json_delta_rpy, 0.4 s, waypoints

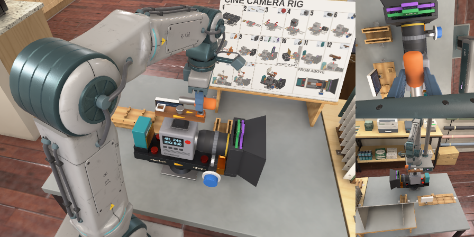R 422 -124 323, 1 -1 -100, -100 1 -1, 31. Base. Camera -112 -196 795, 68 18 -71, 23 -97 -2

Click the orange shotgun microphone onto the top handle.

{"arm": {"position": {"x": 0.3, "y": 0.4, "z": 3.3}, "rotation": {"roll": 0.4, "pitch": 0.3, "yaw": 0.1}, "grip": 0.19}, "base": {"forward": 0.0, "left": 0.0, "turn_left": 0.1}}
